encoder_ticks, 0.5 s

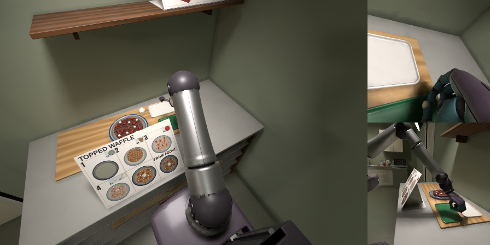R joints 15 60 -3 78 -61 19 87, 664 -227 49, 0 0 -100, 68 -74 0, 3, tips 18 33 106, 18 59 108, 7 44 68, -10 40 61, -21 40 55. Torso joints 746. Base. Camera 11 115 808, 56 -32 -76, -49 -87 0
2216,2729,2015,2939,1351,2259,3040,3,18,33,106,18,59,108,7,44,68,-10,40,61,-21,40,55,746,0,0,2048

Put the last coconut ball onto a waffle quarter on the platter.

2107,2690,2041,2969,1342,2306,3071,0,18,36,105,18,56,106,7,44,67,-10,41,60,-21,40,55,745,0,0,2048
